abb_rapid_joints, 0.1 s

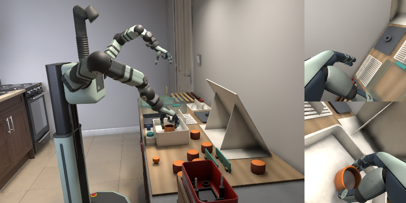R joints 120 48 43 112 36 19 -43, 530 -225 72, 1 1 -100, 99 17 1, 47, tips 12 9 105, 20 68 105, 5 68 105, -9 37 47. L joints 156 45 54 103 71 -17 -36, 498 260 351, 0 0 -100, -100 0 0, 81, tips 13 11 103, 20 -89 104, 6 -89 105, -8 -33 56. Torso joints 752. Base. Camera 553 -1310 462, -9 97 -23, 100 8 -6
T_ROB_R: MoveAbsJ [119.9,47.7,43.3,112.1,35.8,18.9,-42.8], vmax, fine, tool0;
T_ROB_R: g_MoveTo 46.7;
T_ROB_R: Set_thumb [11.9,8.8,104.7];
T_ROB_R: Set_index [19.9,67.9,105.3];
T_ROB_R: Set_middle [5.1,68.4,105.3];
T_ROB_R: Set_ring [-8.8,36.5,46.6];
T_ROB_L: MoveAbsJ [156.3,44.6,53.7,102.8,71.0,-16.6,-35.5], vmax, fine, tool0;
T_ROB_L: g_MoveTo 80.6;
T_ROB_L: Set_thumb [12.6,10.6,103.2];
T_ROB_L: Set_index [19.7,-88.9,104.3];
T_ROB_L: Set_middle [5.5,-89.4,105.3];
T_ROB_L: Set_ring [-8.3,-33.3,55.9];
Set_torso [752.4];
Set_base [0.0,0.0,0.0];

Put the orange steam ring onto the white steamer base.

T_ROB_R: MoveAbsJ [119.3,47.6,43.1,111.9,35.1,19.2,-43.2], vmax, fine, tool0;
T_ROB_R: g_MoveTo 32.2;
T_ROB_R: Set_thumb [13.1,23.9,103.4];
T_ROB_R: Set_index [19.0,60.5,104.5];
T_ROB_R: Set_middle [5.1,60.8,103.4];
T_ROB_R: Set_ring [-8.8,36.1,47.0];
T_ROB_L: Set_thumb [12.6,10.3,103.3];
T_ROB_L: Set_index [19.3,-89.0,104.3];
T_ROB_L: Set_middle [5.6,-89.5,105.3];
T_ROB_L: Set_ring [-8.2,-33.3,56.3];
Set_base [0.0,0.1,0.0];
